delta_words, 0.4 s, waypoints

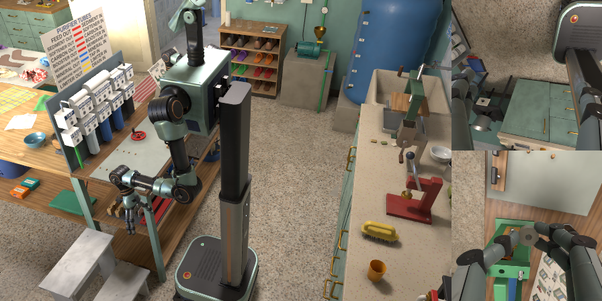R -332 1074 1943, 0 100 0, -99 0 11, 16, tips 0 -17 145, 12 18 147, -12 16 146. L -384 1216 1035, 29 92 -28, 38 16 91, 126, tips 0 75 145, 12 -74 147, -12 -74 147. Base. Camera 1293, -1 62 78, 100 1 0

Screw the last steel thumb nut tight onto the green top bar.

R right 21 up 32 away 67 cw 2 close 15t500509497i500491497m500492497 L right 0 B500500500
